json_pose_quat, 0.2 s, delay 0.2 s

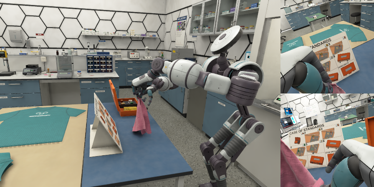R 722 0 980, 9 74 -67, 100 -3 9, 20, tips 22 29 153, 23 83 154, 9 54 92. L 791 198 1103, -1 -31 -95, -100 -2 2, 0, tips 21 -47 154, 25 -63 155, 9 -56 79. Base. Camera 903 1322 1445, -10 -95 -28, -99 10 3
{"right": {"position": [0.722, 0.000, 0.980], "rotation": [0.252, -0.643, -0.647, -0.322], "gripper": 0.020, "thumb": [0.022, 0.029, 0.153], "index": [0.023, 0.083, 0.154], "middle": [0.009, 0.054, 0.092]}, "left": {"position": [0.791, 0.198, 1.103], "rotation": [0.114, 0.705, -0.692, 0.105], "gripper": 0.000, "thumb": [0.021, -0.047, 0.154], "index": [0.025, -0.063, 0.155], "middle": [0.009, -0.056, 0.079]}, "base": [0.000, 0.000, 0.000]}

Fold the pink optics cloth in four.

{"right": {"position": [0.716, 0.043, 0.978], "rotation": [0.314, -0.662, -0.547, -0.404], "thumb": [0.022, 0.030, 0.153], "index": [0.023, 0.086, 0.155], "middle": [0.008, 0.054, 0.093]}, "left": {"position": [0.798, 0.219, 1.158], "rotation": [0.023, 0.741, -0.670, 0.030], "thumb": [0.023, -0.067, 0.147], "index": [0.029, -0.044, 0.147], "middle": [0.009, -0.055, 0.079]}}
